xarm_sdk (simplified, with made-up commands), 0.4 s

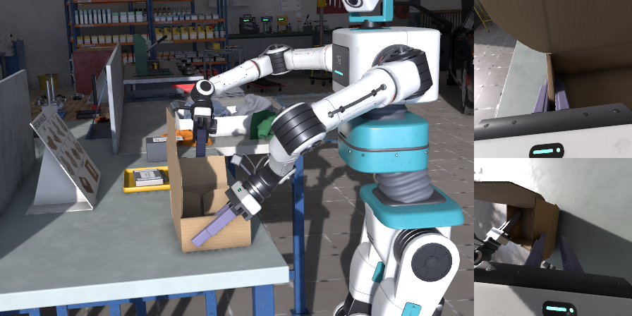R 510 -168 921, 6 65 -76, 9 -76 -64, 34. L 518 159 829, 79 11 -61, 15 -99 1, 9. Base. Camera 472 1609 1355, -4 -97 -22, -100 5 -4
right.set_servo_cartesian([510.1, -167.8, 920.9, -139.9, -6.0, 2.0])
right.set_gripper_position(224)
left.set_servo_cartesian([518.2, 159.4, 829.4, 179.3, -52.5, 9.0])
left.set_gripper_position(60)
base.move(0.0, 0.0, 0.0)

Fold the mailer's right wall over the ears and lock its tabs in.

right.set_servo_cartesian([504.0, -111.0, 918.6, -139.7, -5.9, 1.9])
right.set_gripper_position(307)
left.set_servo_cartesian([518.5, 159.1, 829.3, 178.8, -53.1, 9.3])
left.set_gripper_position(0)
